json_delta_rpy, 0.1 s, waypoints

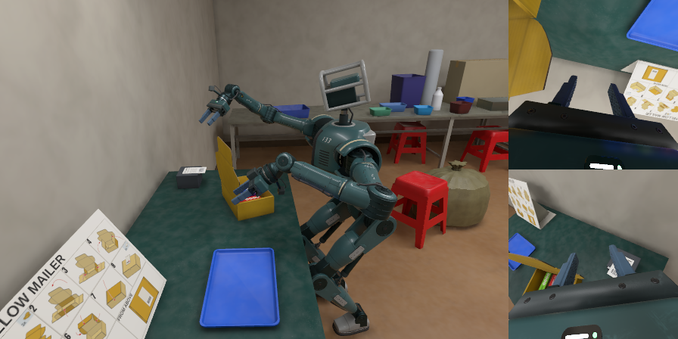R 637 -155 336, 66 49 -57, 60 -80 0, 58. L 528 327 185, 81 -12 -57, 14 99 0, 58. Base. Camera 548 1241 672, -9 -92 -39, -99 11 -4

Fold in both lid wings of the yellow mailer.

{"right": {"position": {"x": 1.1, "y": 1.2, "z": -35.1}}, "left": {"position": {"x": -0.5, "y": -0.6, "z": -0.2}, "rotation": {"roll": 0.0, "pitch": 0.2, "yaw": -0.3}}, "base": {"forward": -0.5, "left": -0.4, "turn_left": 0.0}}
